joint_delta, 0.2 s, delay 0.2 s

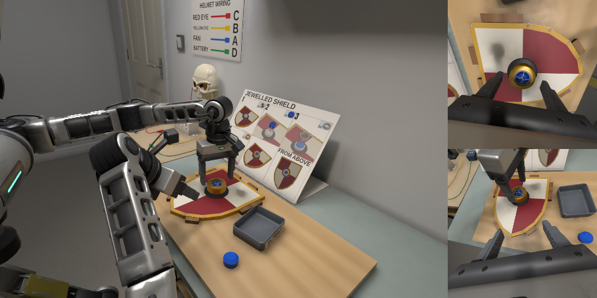R joints 66 25 -50 130 -128 100 47, 414 -18 134, 57 40 -72, 57 -82 0, 81. L joints 93 13 -77 61 -94 103 -40, 547 73 84, 0 0 -100, -100 -4 0, 78. Torso joints 239. Base. Camera 315 -498 471, 36 83 -43, 92 -39 3

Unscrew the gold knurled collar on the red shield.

L474509485518489470350500 B500500500
